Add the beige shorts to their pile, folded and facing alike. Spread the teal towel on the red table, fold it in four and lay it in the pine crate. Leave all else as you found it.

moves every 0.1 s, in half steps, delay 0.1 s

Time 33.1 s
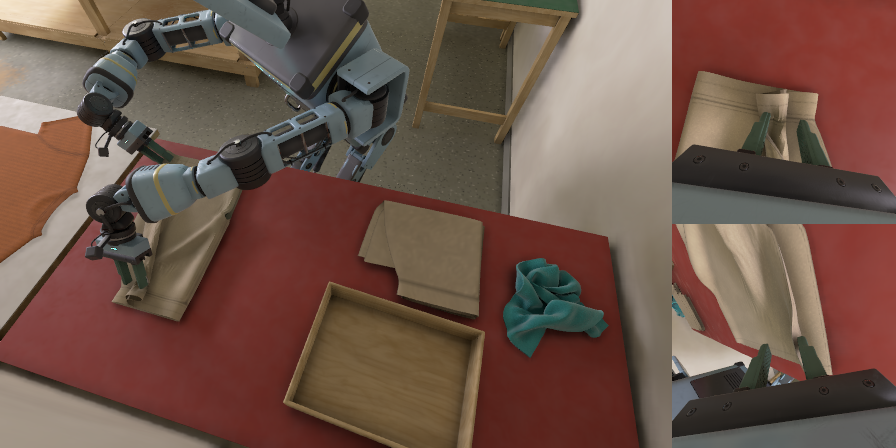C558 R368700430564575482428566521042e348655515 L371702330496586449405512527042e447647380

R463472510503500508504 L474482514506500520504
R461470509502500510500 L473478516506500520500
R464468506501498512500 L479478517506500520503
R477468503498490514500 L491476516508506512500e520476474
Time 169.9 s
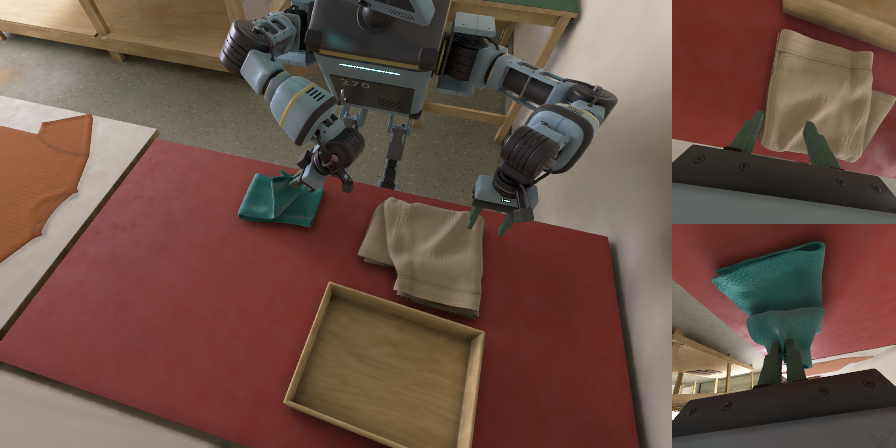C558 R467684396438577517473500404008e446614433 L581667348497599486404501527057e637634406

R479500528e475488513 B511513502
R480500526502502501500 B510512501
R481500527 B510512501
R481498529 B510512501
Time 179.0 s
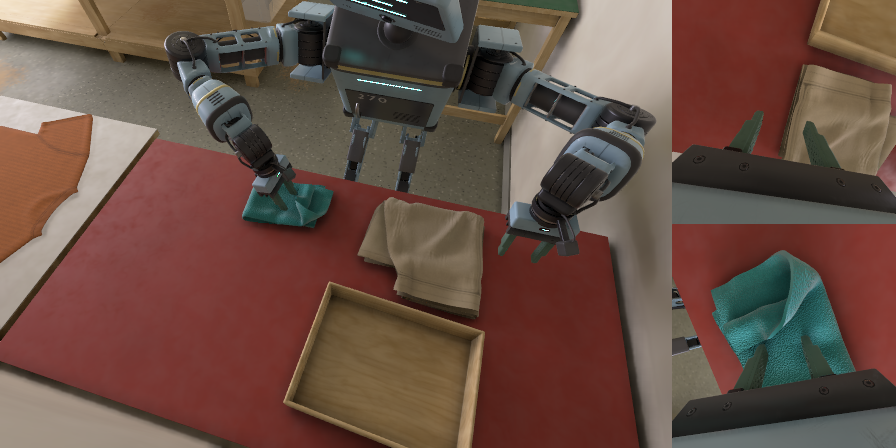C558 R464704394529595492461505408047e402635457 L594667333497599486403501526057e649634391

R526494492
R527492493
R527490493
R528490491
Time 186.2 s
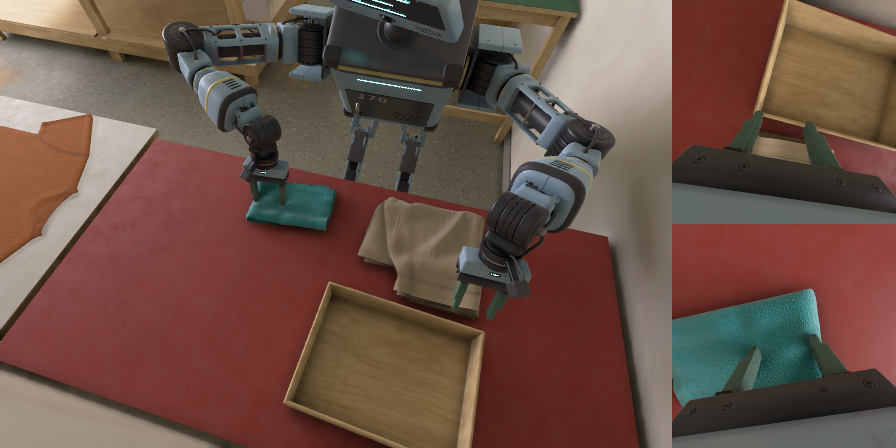C558 R449705395495597474402500518067e400631463 L564667302489591459404500527057e622634378

R499506502500500500492
R497506501
R495506502500500500490
R493506501500500500494
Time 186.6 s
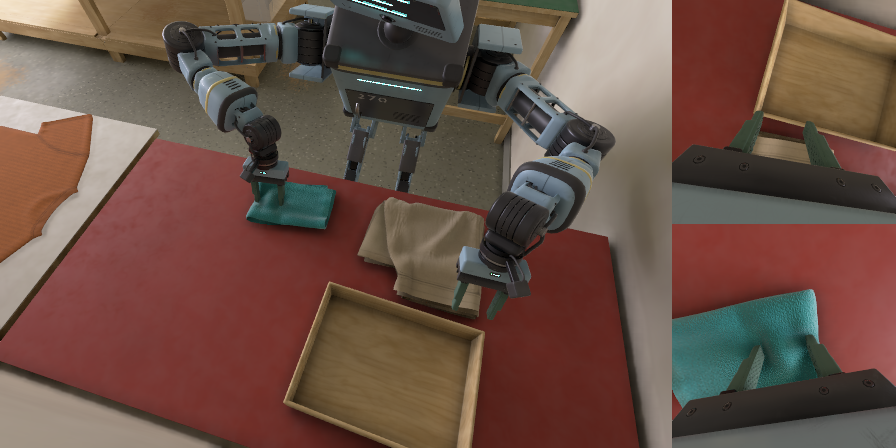C558 R448705395495596474402500518052e400631463 L564667303489591459404500527057e622634378

R493506501500500500496
R493506501
R493508501500502500490
R493508501
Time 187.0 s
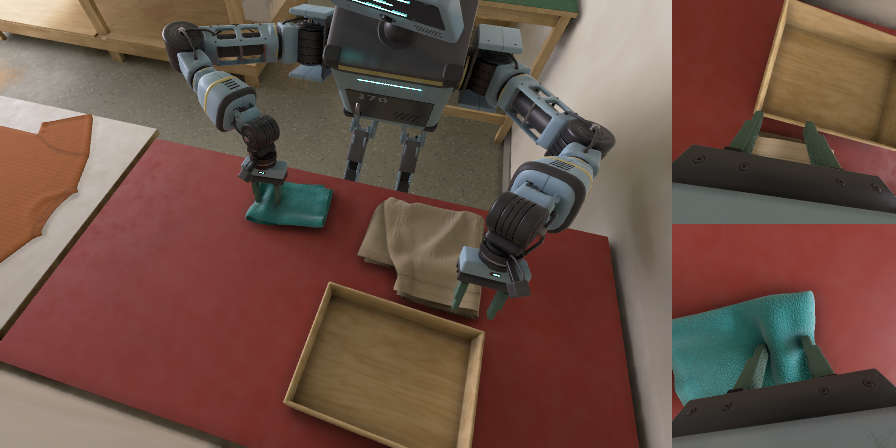C558 R447705395495596474402500518041e399631464 L564667303489591459404500527057e622634378

R493506501502500501495
R492508503
R493508501500500500493
R490508502
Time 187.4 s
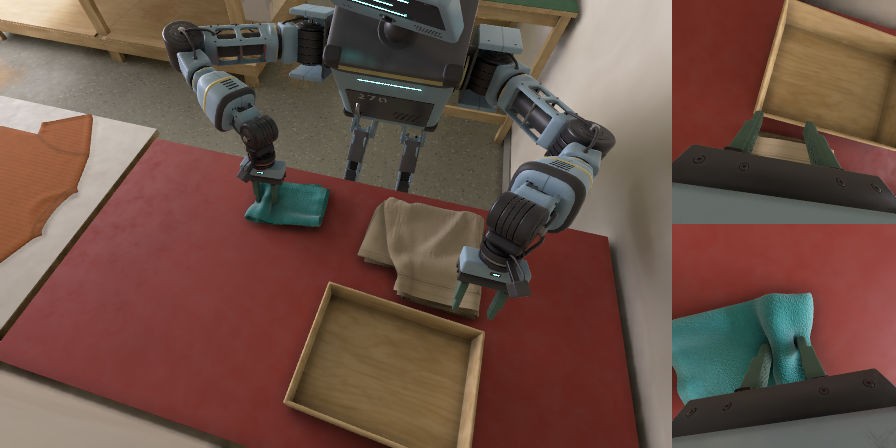C558 R446706396495596474402500518030e399632465 L564667303489591459404500527057e622634378

R491506500502500501494
R491508500
R493508501500500500492
R492508503
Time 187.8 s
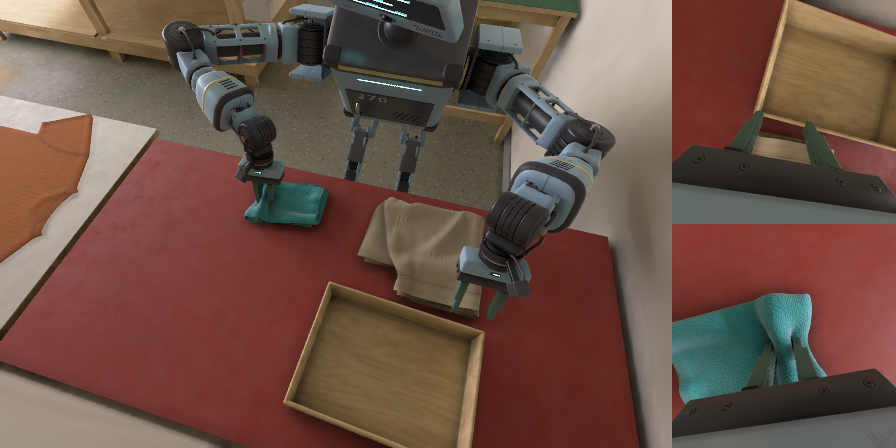C558 R445706396495596474402500518020e399632466 L564667303489591459404500527057e622634378

R490508502502500501491
R490508502
R493508501502500501492
R493508501500500500492
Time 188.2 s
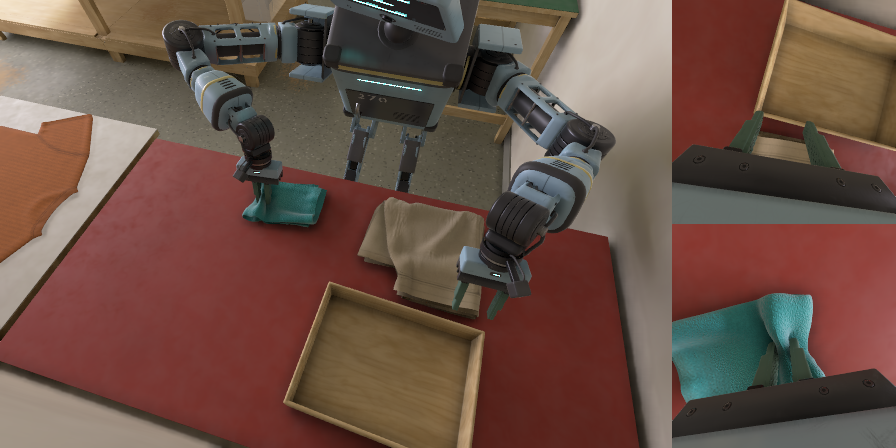C558 R444706396495597474402500518015e398632467 L564667303489591459404500527057e622634378

R493508501500500500492
R495508502502502501492
R495508502502502501493
R497508501502500501493
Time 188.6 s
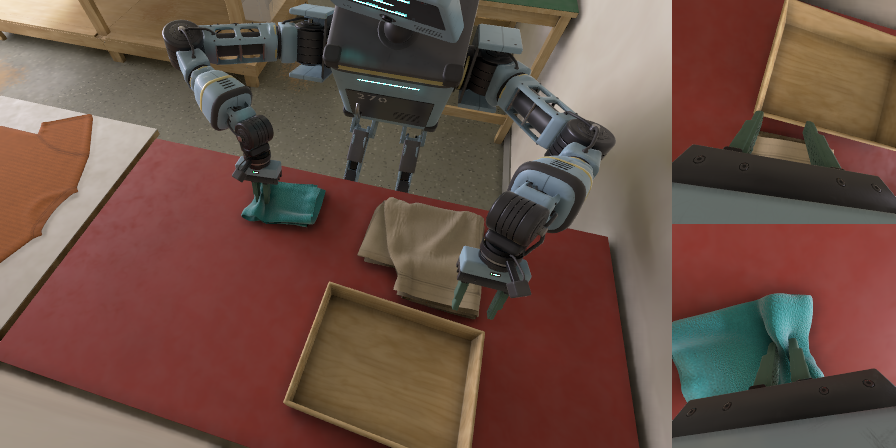C558 R443706396495596474402500518014e398632467 L564667303489591459404500527057e622634378

R497508501500500500493
hold
hold
R502498501
R505488498
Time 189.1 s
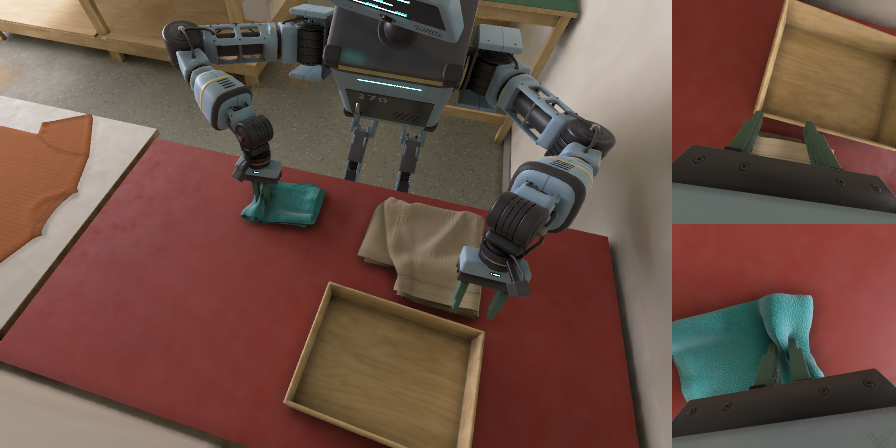C558 R443706396495596474402500518014e398632467 L564667303489591459404500527057e622634378

R511480496501502498500
R513472495
R514466493500500496500
R514464493500500496500
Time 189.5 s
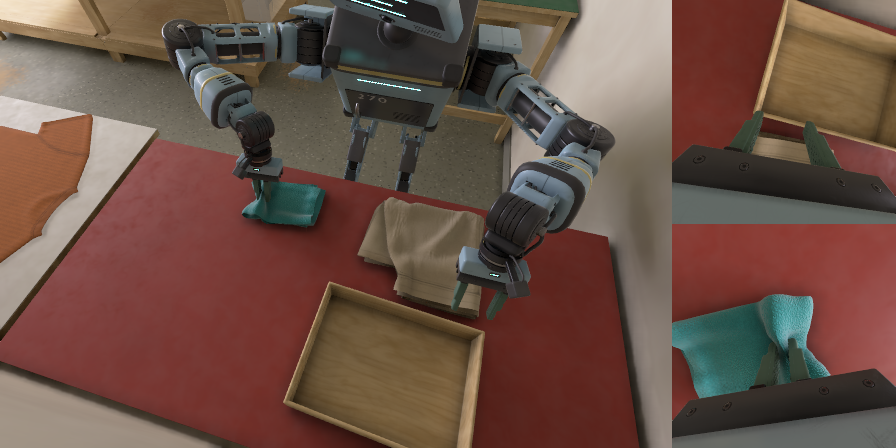C558 R446701395496597474402501519014e399630466 L564667302489591459404500527057e622634378

R514464493499502497500
R517460492499502497500
R518458490500502496500e509478491
R518456490e508474493
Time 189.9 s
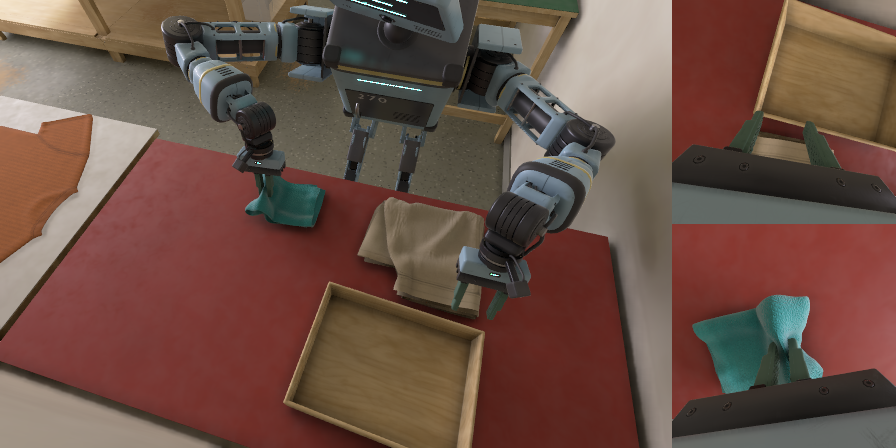C558 R449692394498597474402504520014e400627465 L564667302489591459404500527057e622634378

R518454490499502497500e508478493
R518452489500504496500e508478493
R518448489500504496500
R517442486498504495500e509486489
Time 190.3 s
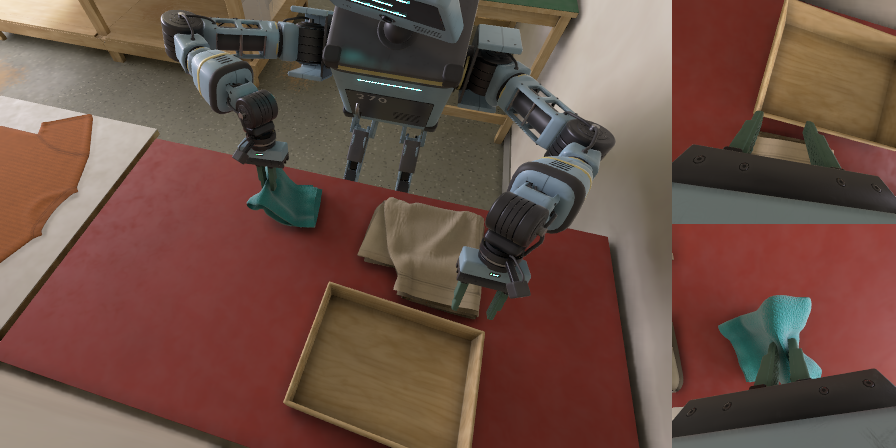C558 R453682391500597474403506522014e402622463 L564667302489591459404500527057e622634378

R518438484498504495500e509492484
R516436483499506493500
R517434481499506493500
R516434479498504495500e514488478
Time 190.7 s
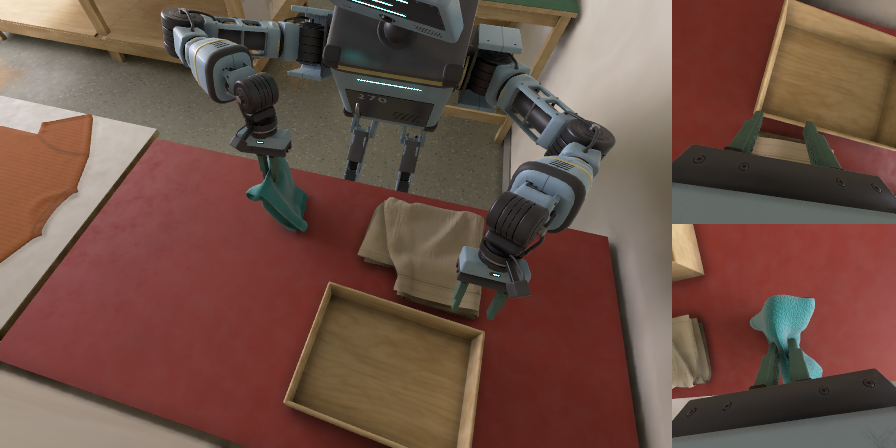C558 R456669388503596473404510526013e404619460 L564667302489591459404500527057e622634378

R517436477498504495500e513494475
R518442475498504495500e517484477
R519448473498506495500
R521454472498506495500
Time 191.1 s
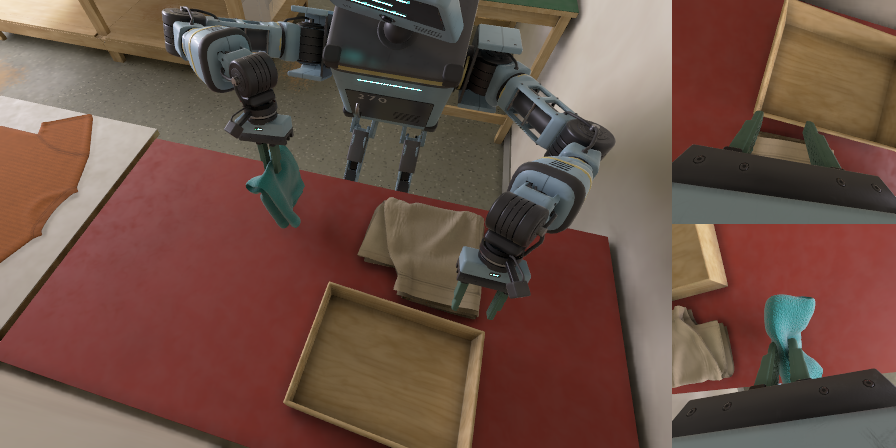C558 R460656383506596472405514529013e408615455 L564667302489591459404500527057e622634378

R524466471499506493500
R525478469497506492500
R526484466496506494500
R527486464496504494500
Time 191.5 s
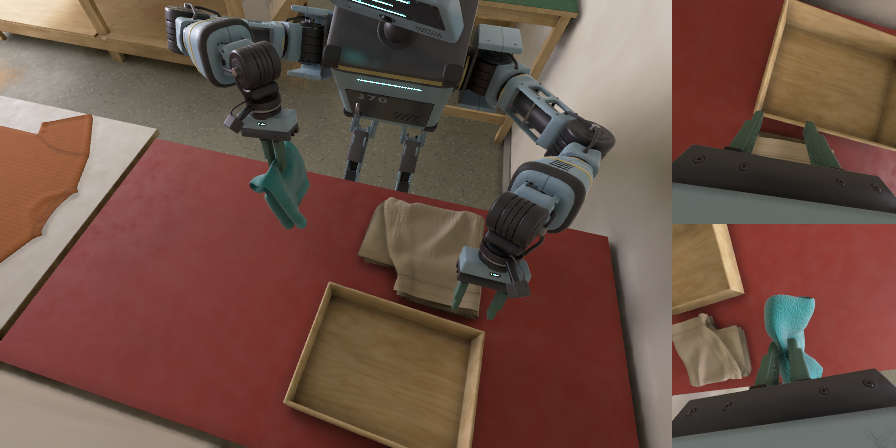C558 R465649376509595470407519533013e412613449 L564667302489591459404500527057e622634378

R531488461496506494500
R532490459496506494500
R532490458496506494500
R531490457497506492500e531488470
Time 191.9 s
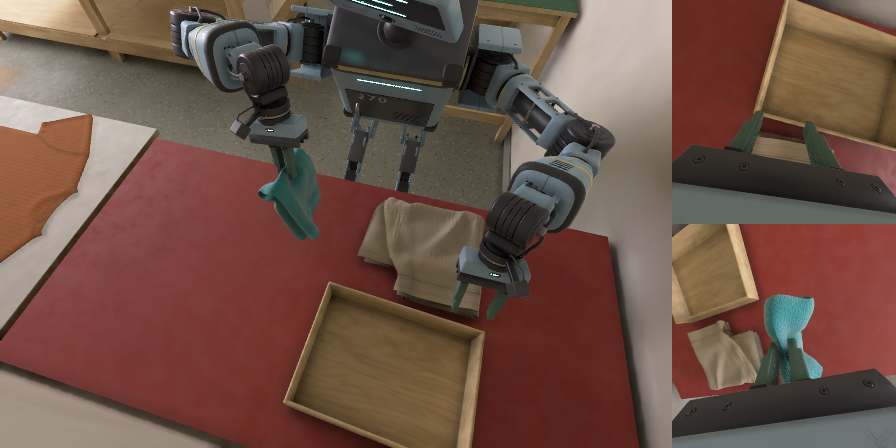C558 R472646368511594468410523536013e418612442 L564667302489591459404500527057e622634378

R533490456497506492500
R534490454496506494500
R535494452496504494500
R535494452496504494500
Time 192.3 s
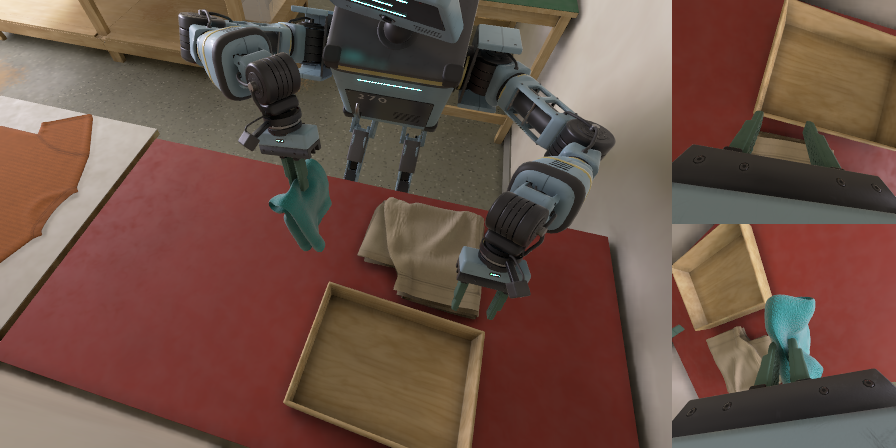C558 R479645358514593466412528539013e426610435 L564667303489591459404500527057e622634378

R534494454498506495500
R534496454498506495500
R534496454495504496500
R531496455495504496500
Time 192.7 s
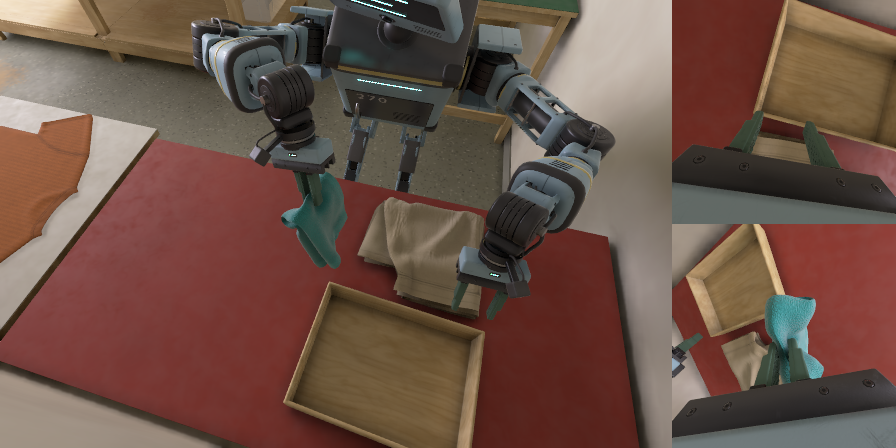C558 R486644348517592464415532542013e435611428 L564667302489591459404500527057e622634378

R530496459498504495500
R529498460498504495500e541498477
R528498462497504497500
R525498465497504497500
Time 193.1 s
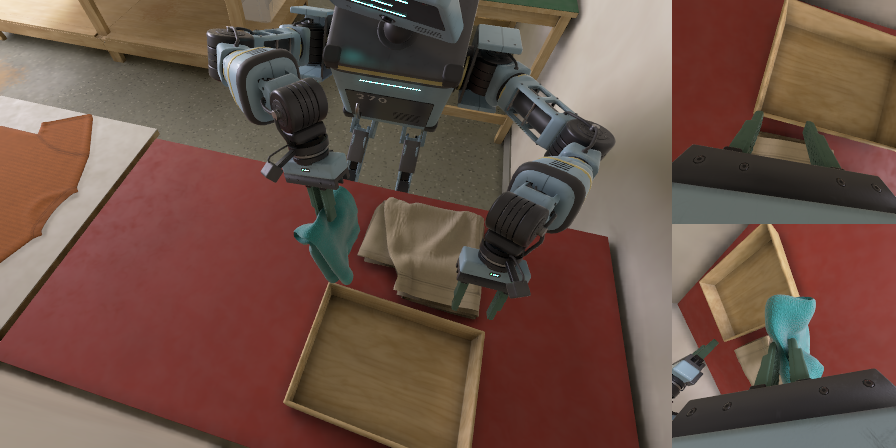C558 R493643339518591462417535544013e444611423 L564667302489591459404500527057e622635378

R523500469
R519500471497502497500
R512500483
hold
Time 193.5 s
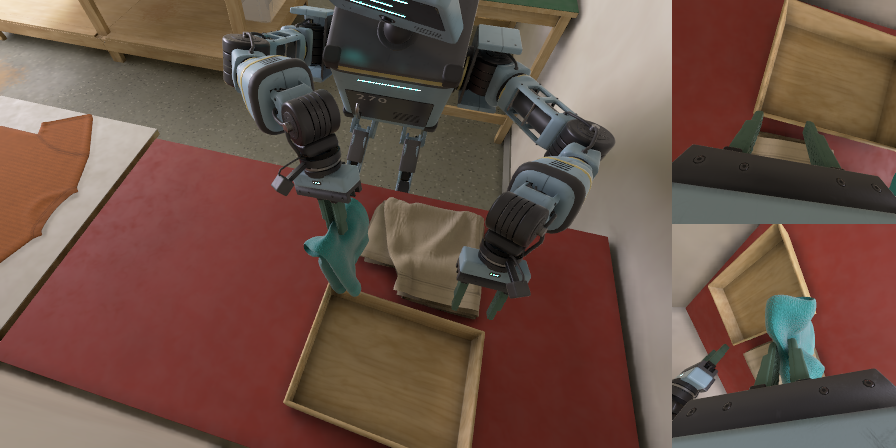C558 R497643333519590460419537545013e450612419 L564667302489591459404500527057e622635378

R500498500
hold
hold
R500500500
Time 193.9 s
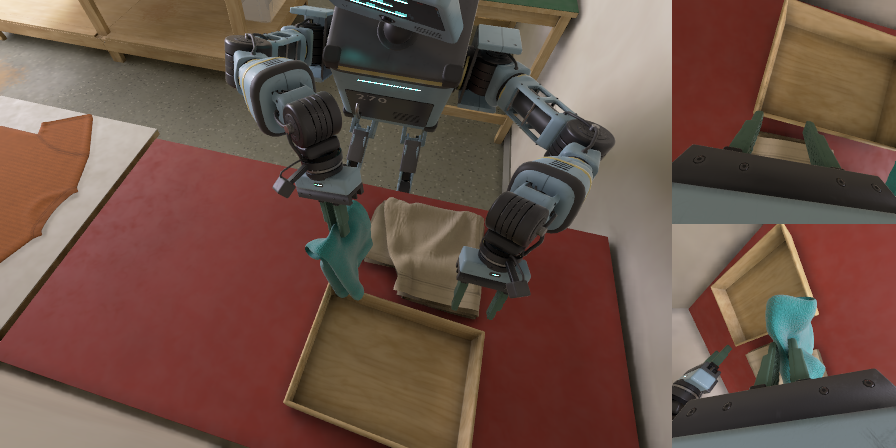C558 R498643332519590460419538545013e450612419 L564667302489591459404500527057e622635378

B501501501
B507505505
B518512512
B529520520
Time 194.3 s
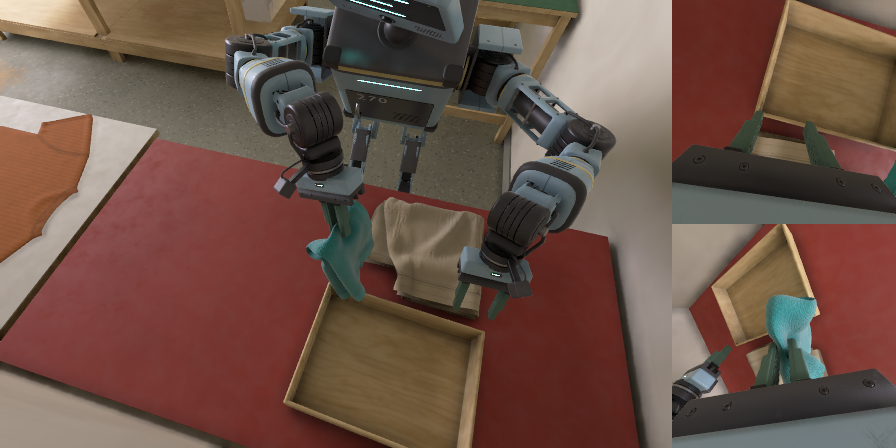C558 R500642331520589460418538544013e452612414 L566666301489590459403500526057e625634375

B538527526
B544532530
B545533532
B543532531
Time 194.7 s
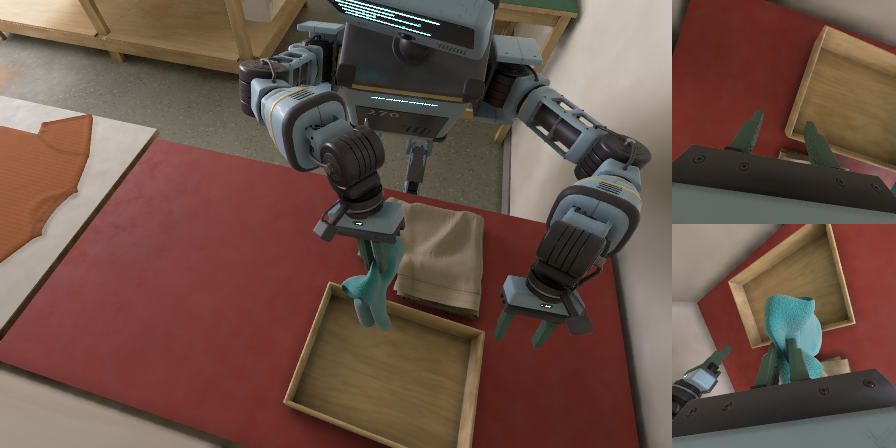C558 R520643308523590462415538537013e468612386 L589667284492591458402500518057e643635363

B538528527
B530521521
B519513513
B508506505
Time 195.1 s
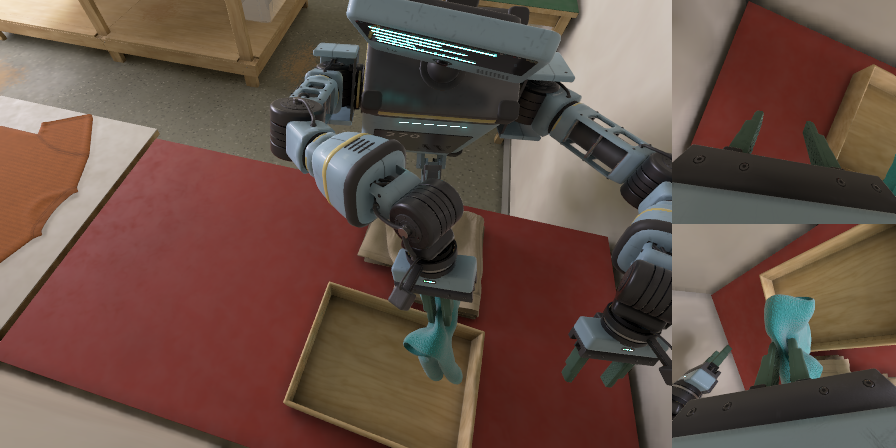C558 R542643288525590464413537531013e481612366 L612668270495591458401499511057e657635354

hold
hold
hold
hold
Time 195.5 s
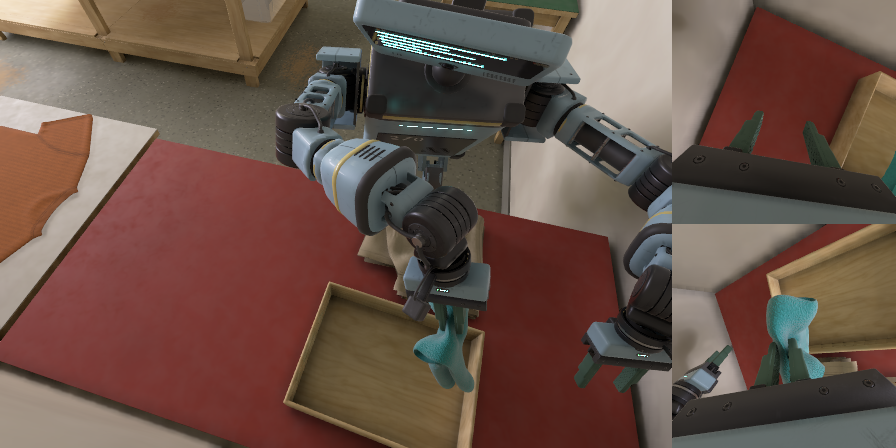C558 R542643288526590464413538531013e481612366 L612667270495591458401500510057e658635354

hold
hold
hold
hold
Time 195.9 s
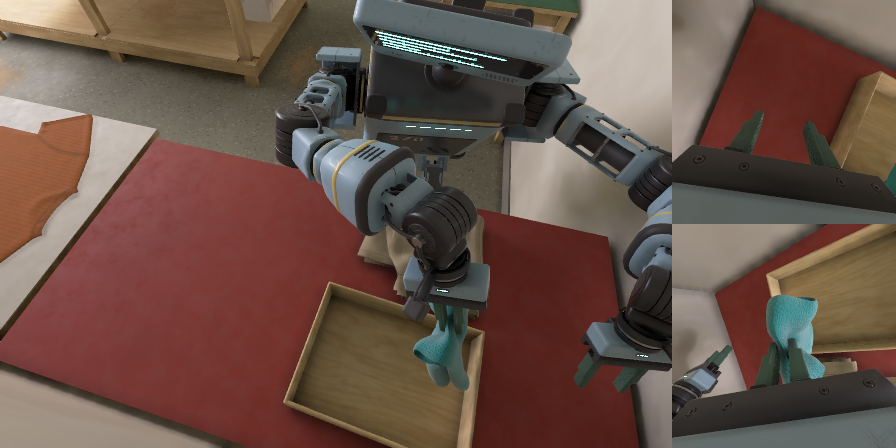C558 R542643288526590464413538531013e481612366 L613667270496591458401500510057e658635354

hold
hold
hold
hold
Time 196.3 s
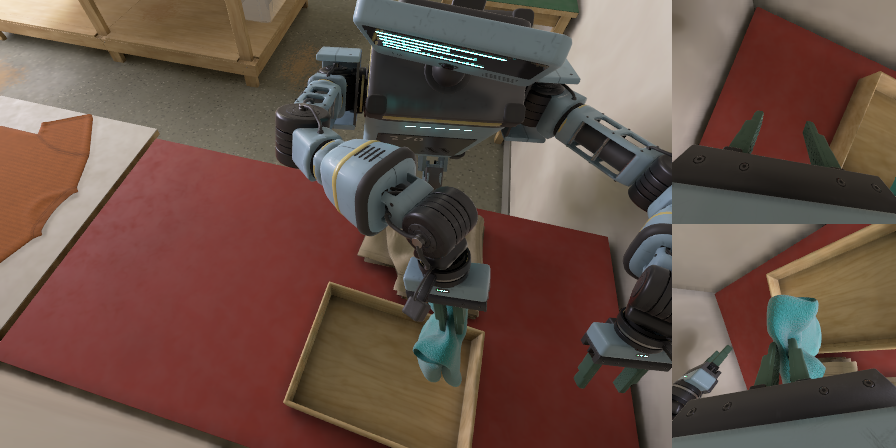C558 R543643288526590464413538531013e481612365 L613667269496591458401500510057e658635354

hold
hold
hold
hold
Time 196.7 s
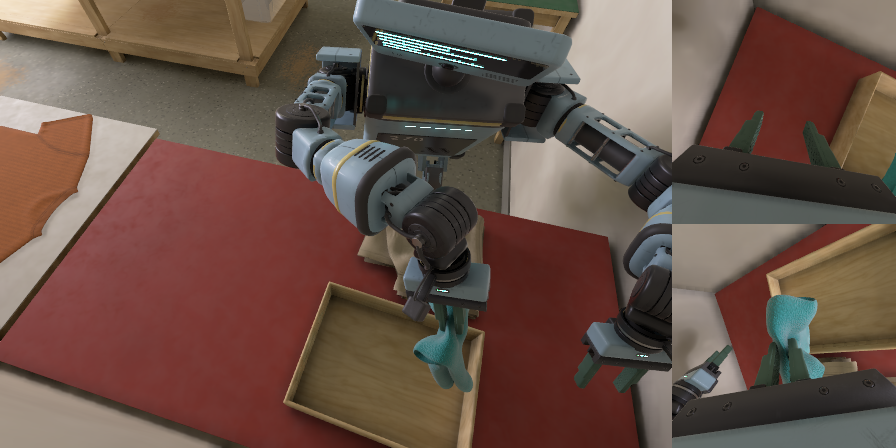C558 R543643288526590464413538531013e481612365 L613667269496591458401500510057e658635354

hold
hold
hold
hold
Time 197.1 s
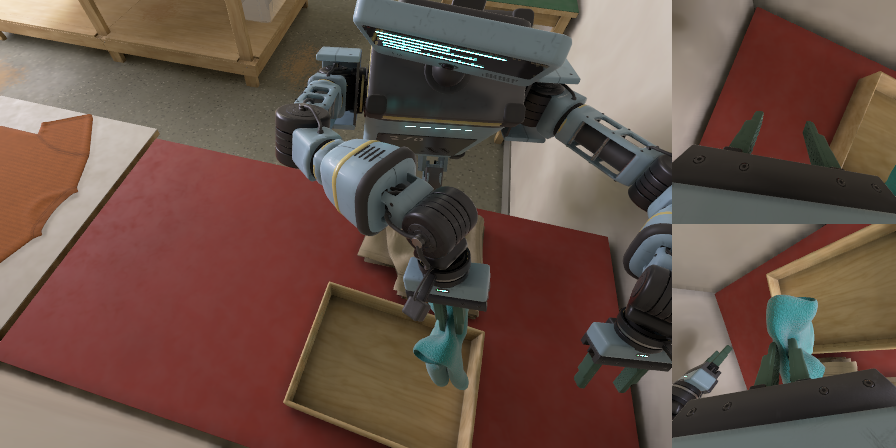C558 R543643288526590464413538531013e481612365 L613667269496591458401500510057e658635354

hold
hold
hold
hold
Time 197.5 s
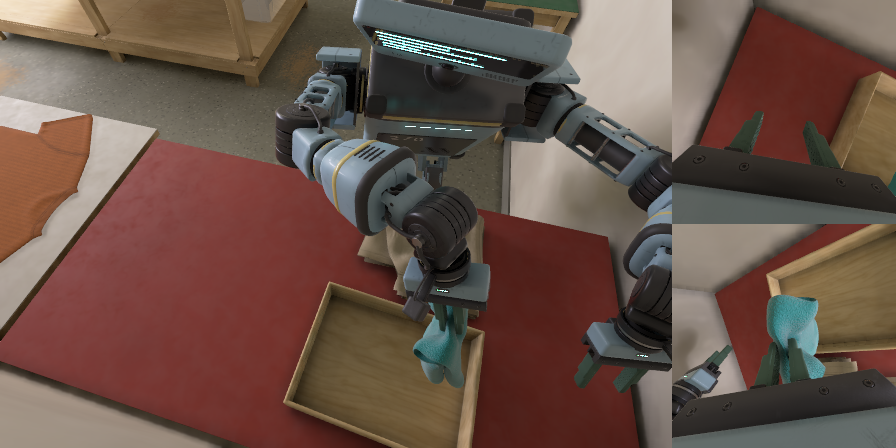C558 R543643288526590464413538531013e481612365 L613667269496591458401500510057e658635354

hold
hold
hold
hold
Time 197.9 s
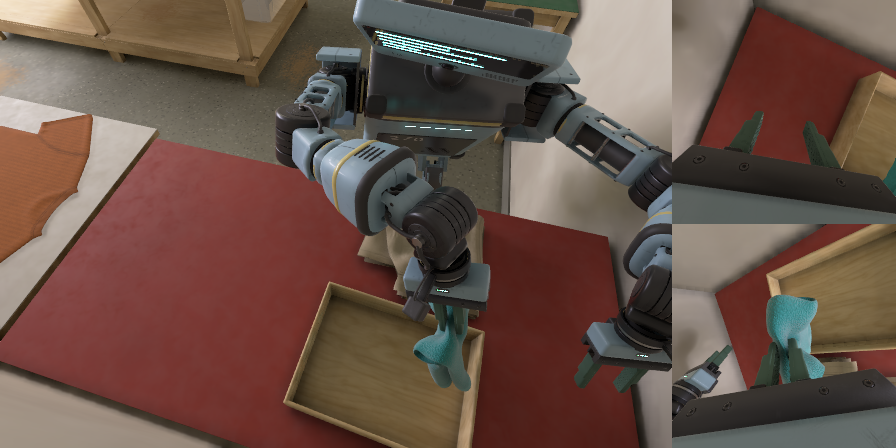C558 R543643288526590464413538531013e481612365 L613667269496591458401500510057e658635354

hold
hold
hold
hold
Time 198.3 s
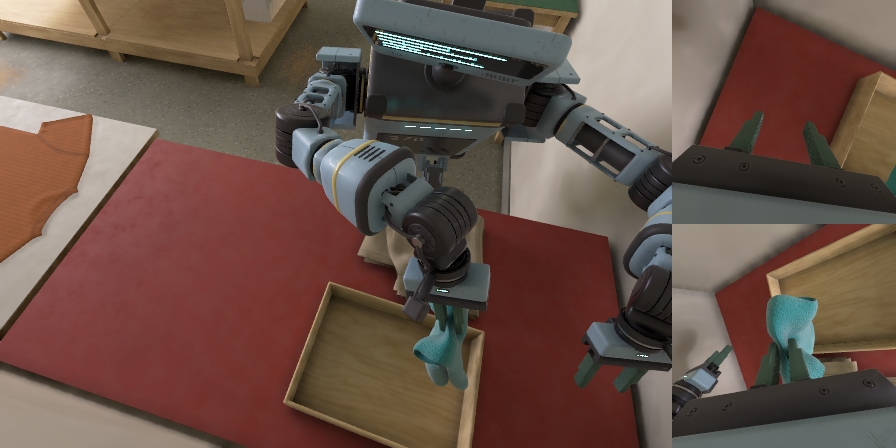C558 R543643288526590464413538531013e481612365 L613667269496591458401500510057e658635354

hold
R503502493498500499500
R507504485
R511504481496500500500
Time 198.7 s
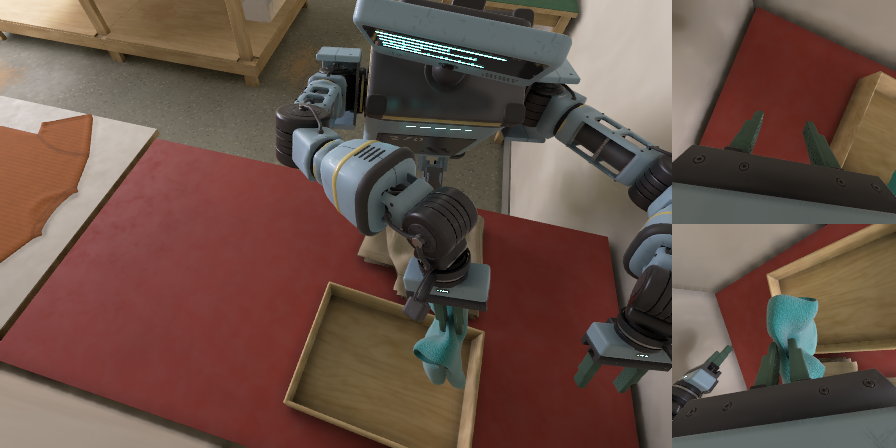C558 R543643287526589463413538531013e482613365 L613667269496591458401500510057e658635354

R511506481496502500500
R511508481496502500500
R509508480494502499500
R511510481494502499500
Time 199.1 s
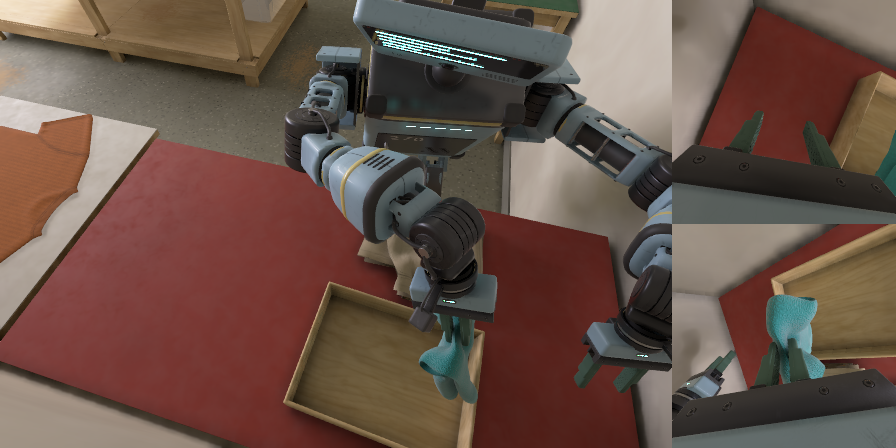C558 R545645283525588461413539531013e486614364 L613667269496591458401500510057e658635354

R511514481494502499500
R509516484494500499500
R509516489494500499500
R508518493
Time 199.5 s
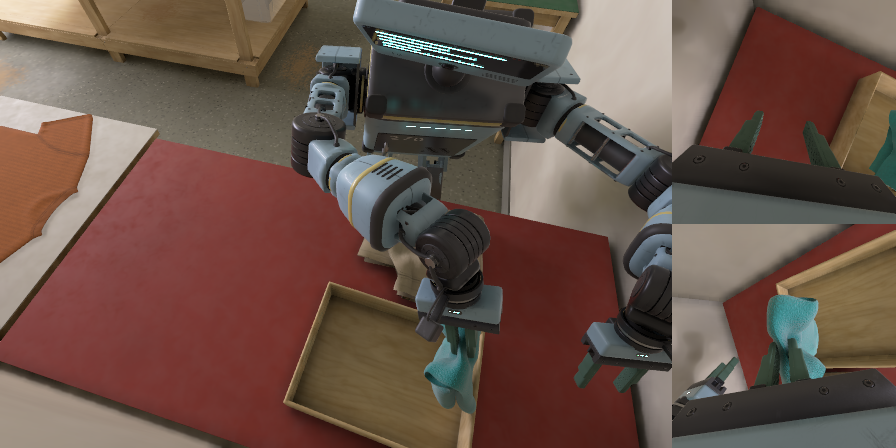C558 R547648279525586456413540530013e488616363 L613667269496591458401500510057e658635354

R507522494498500499500
R507528494498500499500
R506532496
R505534498499500497500
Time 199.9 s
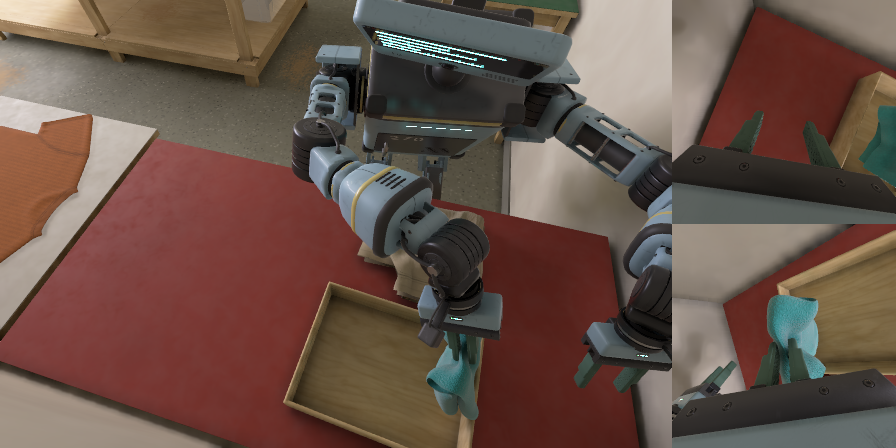C558 R549653278525586455414541530013e488619362 L613667269496591458401500510057e658635354

R503536497e492510499
R501536498
R500534500
R495536502
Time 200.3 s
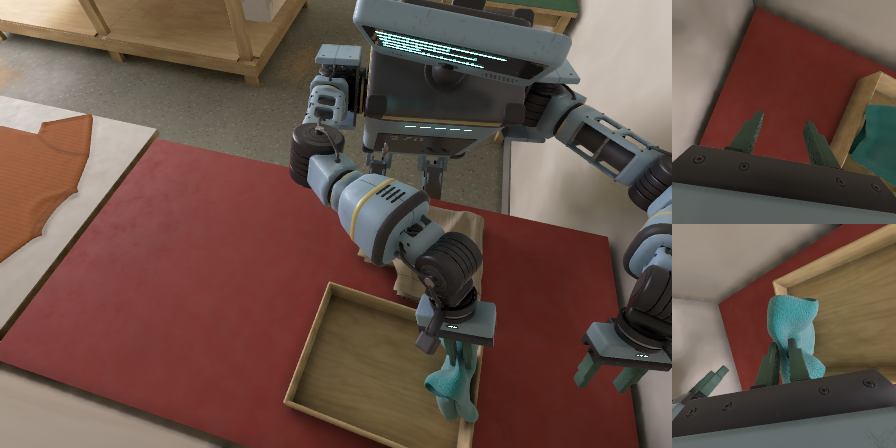C558 R550661277526585455414542530013e486622361 L613667269496591458401500510057e658635354

R490534502502500501500
R486534502
R484534506502498501500
R481532507504498502500
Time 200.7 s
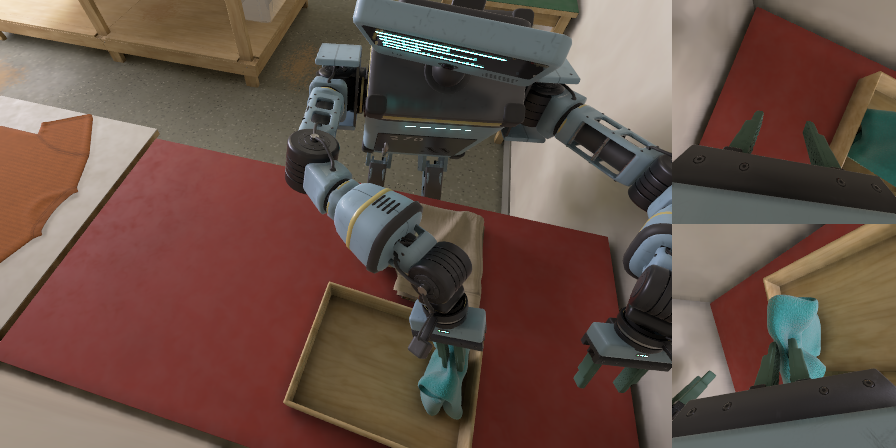C558 R547669278526586456414541530013e483626361 L613667269496591458401500510057e658635354

R480532506503498503500
R480532506504498506500
R475530506504500506500
R474530508504500506500
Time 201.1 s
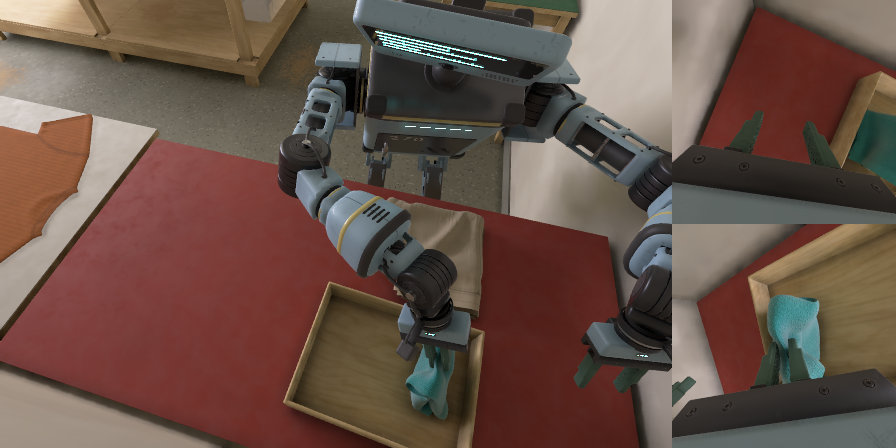C558 R543675279523588458412538530013e480628361 L613667269496591458401500510057e658635354

R472530509504498506500
R472530509505498509500e488502503
R472528509505500509500e487500505
R472526509504500506500e486502502
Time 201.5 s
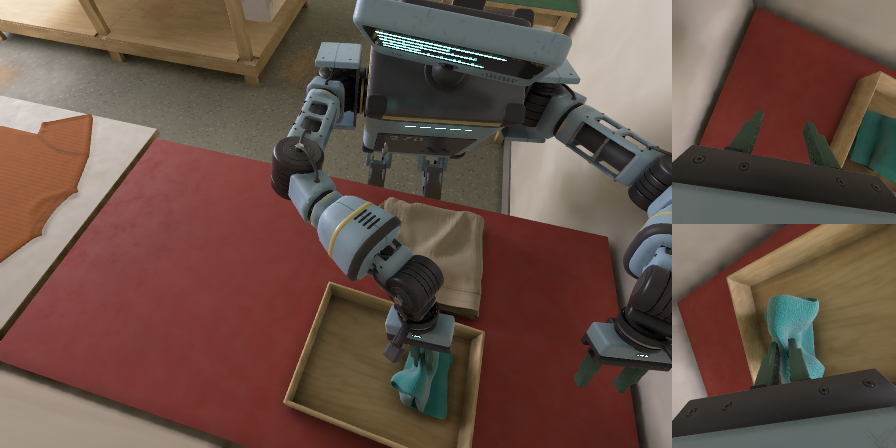C558 R537682281519590461410532531013e476629361 L613667269496591458401500510057e658635354

R469526510504500506500
R469524510506498507500
R472524509505498509500
R472524509505500509500
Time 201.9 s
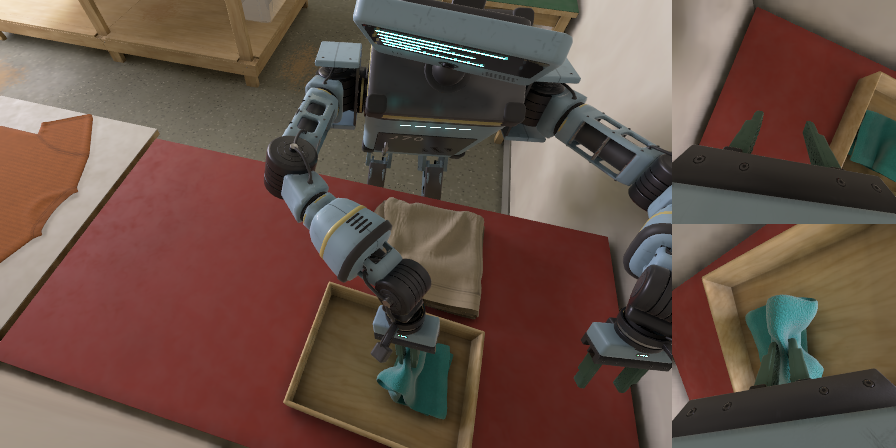C558 R530687283515592464409527531013e473631362 L613667269496591458401500510057e658634354

R472522509505500509500
R472520509505500509500
R472520509505500509500
R472520509506500507500
